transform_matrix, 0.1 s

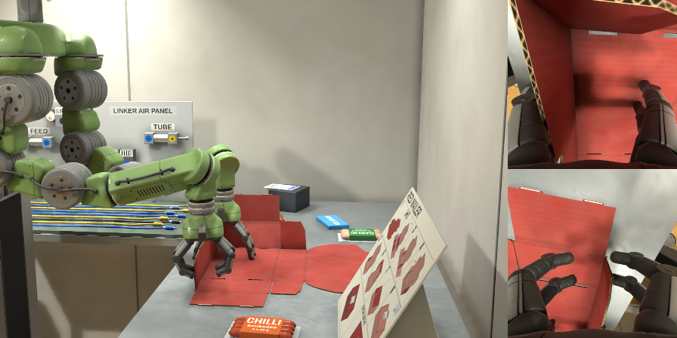R 489 -202 40, 3 1 -100, -99 -16 -3, 47, tips 18 -32 131, 18 31 131, -18 32 131, -18 -31 131. L 502 50 12, 1 0 -100, 100 -3 1, 126, tips 19 76 146, 18 -76 146, -18 -75 146, -18 75 146. Base. Camera 702 -1568 531, -7 98 -17, 100 7 -1
right matrix: 0.159 -0.987 0.034 0.489 -0.987 -0.159 0.008 -0.202 -0.003 -0.035 -0.999 0.040; gripper: 0.047; thumb: 0.018 -0.032 0.131; index: 0.018 0.031 0.131; middle: -0.018 0.032 0.131; ring: -0.018 -0.031 0.131
left matrix: 0.028 1.000 0.015 0.502 1.000 -0.028 -0.003 0.050 -0.002 0.015 -1.000 0.012; gripper: 0.126; thumb: 0.019 0.076 0.146; index: 0.018 -0.076 0.146; middle: -0.018 -0.075 0.146; ring: -0.018 0.075 0.146
base: 0.000 0.000 0.000

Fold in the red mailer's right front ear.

right matrix: 0.320 -0.946 0.043 0.517 -0.947 -0.318 0.039 -0.192 -0.023 -0.053 -0.998 0.039; middle: -0.018 0.031 0.131
left matrix: 0.029 0.999 -0.034 0.497 1.000 -0.029 -0.002 0.051 -0.003 -0.034 -0.999 -0.006; gripper: 0.121; thumb: 0.018 0.067 0.149; index: 0.018 -0.071 0.148; middle: -0.018 -0.072 0.148; ring: -0.018 0.069 0.148
